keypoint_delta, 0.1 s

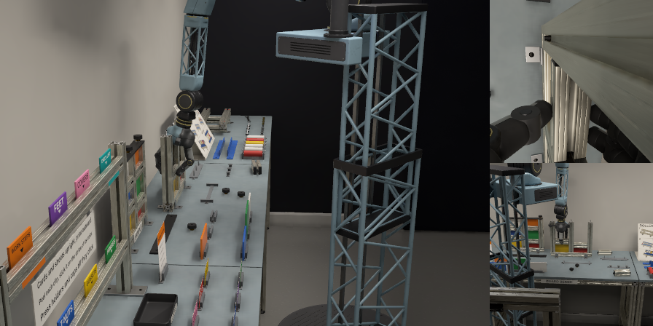R -279 696 2273, -28 96 1, -96 -28 6, 37, tips 0 -32 176, 30 28 178, 0 28 178, -30 28 178. Base. Camera 1621, 0 28 96, 100 -1 0

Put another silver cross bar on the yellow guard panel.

R500500500513503499487495501t500492500i500509500m500508500r500509500 B500500500
